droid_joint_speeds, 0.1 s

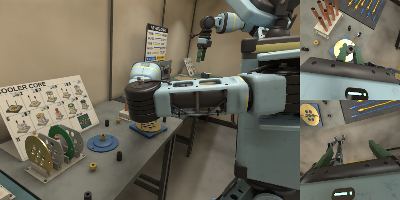R joints 4 128 21 114 129 -86 31, 339 -369 405, 0 0 -100, 0 -100 0, 110. L joints 86 24 -79 96 81 -55 -4, 494 -47 212, 19 -64 -75, -96 -29 0, 20. Torso joints 507. Base. Camera 115 758 493, 41 -85 -32, -88 -46 9

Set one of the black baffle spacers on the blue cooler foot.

[-0.02, 0.01, 0.00, 0.00, 0.00, 0.01, 0.01, 0.00, 0.03, -0.59, -0.15, -0.24, -0.65, 0.03, 0.90, 0.90, 0.003, 0.000, 0.000, 0.00]
